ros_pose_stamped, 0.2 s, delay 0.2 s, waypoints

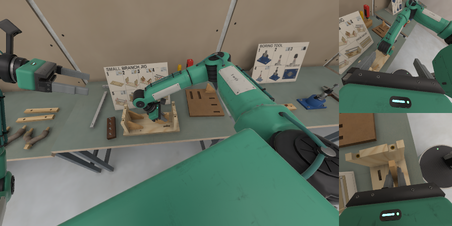R 501 -183 104, -21 -51 -83, -92 39 -1, 11. L 512 81 447, -8 -85 -52, -98 -4 21, 110. Base. Camera 124 -32 679, 55 -27 -79, -43 -90 0
right_pose: {position: {x: 0.5010, y: -0.1833, z: 0.1041}, orientation: {x: 0.528, y: -0.799, z: 0.161, w: 0.239}}
right_gripper: {position: 0.0112}
left_pose: {position: {x: 0.5117, y: 0.0811, z: 0.4474}, orientation: {x: 0.662, y: -0.567, z: 0.284, w: 0.400}}
left_gripper: {position: 0.1100}
base: {forward: 0.0000, left: 0.0000, turn_left: 0.000}

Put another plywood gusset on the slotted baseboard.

right_pose: {position: {x: 0.4925, y: -0.1975, z: 0.0813}, orientation: {x: 0.541, y: -0.789, z: 0.167, w: 0.240}}
right_gripper: {position: 0.0002}
left_pose: {position: {x: 0.5117, y: 0.0809, z: 0.4474}, orientation: {x: 0.662, y: -0.567, z: 0.284, w: 0.399}}
base: {forward: -0.0004, left: -0.0002, turn_left: 0.001}
